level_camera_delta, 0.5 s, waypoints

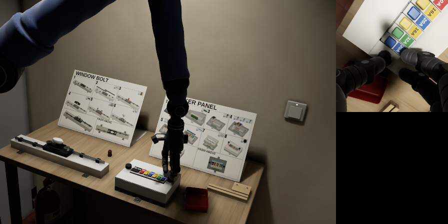R 80 726 1115, 1 100 0, -21 0 98, 21, tips 0 -21 176, 15 22 178, -15 21 178. Base. Camera 829, 4 40 92, 100 -9 0

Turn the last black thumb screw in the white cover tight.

R513507495502603501514t500486504i500500500m500500500
